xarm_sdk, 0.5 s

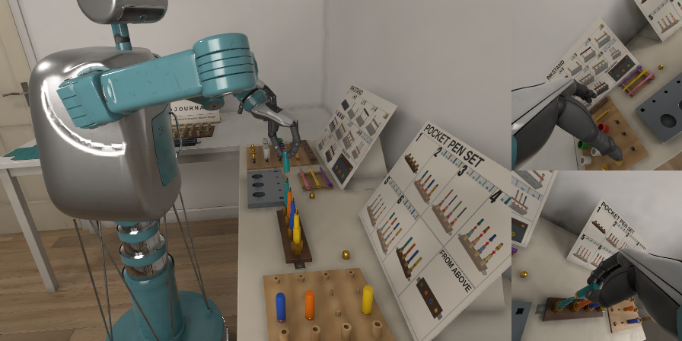R 469 -113 190, 7 -4 -100, 87 -49 8, 9, tips 15 34 124, 24 57 125, 6 59 125. L 409 238 225, 0 0 -100, -100 0 0, 96, tips 15 12 123, 21 -106 124, 4 -106 125. Base. Camera 388 -909 492, 0 92 -40, 100 -3 -7
right.set_servo_cartesian([469.4, -113.2, 190.4, 175.5, 0.2, 60.4])
right.set_gripper_position(75)
right.move_thumb(15.1, 34.2, 124.2)
right.move_index(24.3, 56.8, 125.2)
right.move_middle(6.3, 58.6, 125.3)
left.set_servo_cartesian([408.6, 238.3, 224.8, -180.0, 0.1, -90.0])
left.set_gripper_position(850)
left.move_thumb(15.2, 12.0, 123.1)
left.move_index(21.2, -105.7, 124.2)
left.move_middle(4.1, -106.2, 125.3)
base.move(0.0, 0.0, 0.0)

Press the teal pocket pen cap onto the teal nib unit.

right.set_servo_cartesian([470.0, -112.5, 184.1, 175.5, 0.3, 60.5])
right.set_gripper_position(0)
right.move_thumb(16.0, 44.2, 121.1)
right.move_index(23.2, 52.9, 124.2)
right.move_middle(6.1, 53.4, 123.2)
left.set_servo_cartesian([408.7, 238.1, 225.0, -180.0, 0.1, -90.0])
base.move(0.0, -0.1, 0.0)
